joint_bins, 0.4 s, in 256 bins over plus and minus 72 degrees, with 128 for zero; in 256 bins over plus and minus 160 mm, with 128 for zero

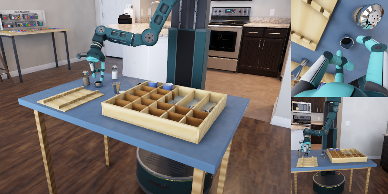R joints 66 19 82 38 -85 117, 317 -361 63, 2 5 -100, -100 0 -2, 56, tips 0 29 106, 51 29 153, -17 10 162. Torso joints 695. Base. Camera 1242 458 415, -81 -45 -36, -49 87 1

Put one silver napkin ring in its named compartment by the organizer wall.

127 128 119 127 137 124 95 128 128 129 128 128 128 128 128 128 128 128 128 128
